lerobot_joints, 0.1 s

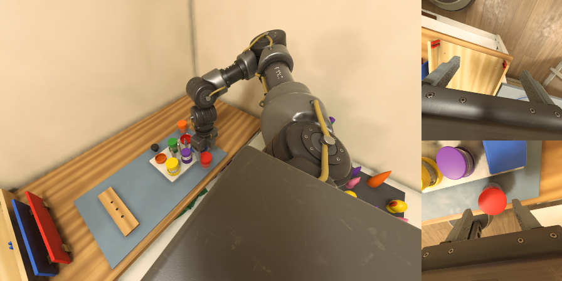R joints 103 64 -123 129 -70 -9 -23, 369 -401 905, 0 0 -100, -9 -100 0, 72. L joints -8 123 4 132 -64 20 140, 333 476 1081, 0 0 -100, 0 100 0, 110. Torso joints 763. Base. Head -54 48. Camera 96 -64 1457, 39 -55 -74, -81 -58 0
{"right_j1.pos": 103.0, "right_j2.pos": 64.0, "right_j3.pos": -122.9, "right_j4.pos": 128.5, "right_j5.pos": -69.7, "right_j6.pos": -8.5, "right_j7.pos": -23.5, "right_grip.pos": 66, "left_j1.pos": -8.3, "left_j2.pos": 122.6, "left_j3.pos": 4.4, "left_j4.pos": 131.8, "left_j5.pos": -63.8, "left_j6.pos": 20.2, "left_j7.pos": 140.3, "left_grip.pos": 100, "t1.pos": 762.8, "forward.pos": 0.0, "left.pos": 0.0, "turn_left.pos": 0.0, "pan.pos": -54.3, "tilt.pos": 47.7}

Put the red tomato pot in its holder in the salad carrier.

{"right_j1.pos": 101.8, "right_j2.pos": 64.0, "right_j3.pos": -123.1, "right_j4.pos": 128.0, "right_j5.pos": -68.9, "right_j6.pos": -9.4, "right_j7.pos": -24.1, "right_grip.pos": 66, "left_j1.pos": -8.3, "left_j2.pos": 122.7, "left_j3.pos": 4.4, "left_j4.pos": 131.8, "left_j5.pos": -63.8, "left_j6.pos": 20.2, "left_j7.pos": 140.3, "left_grip.pos": 100, "t1.pos": 762.8, "forward.pos": 0.0, "left.pos": 0.0, "turn_left.pos": 0.0, "pan.pos": -54.2, "tilt.pos": 47.7}
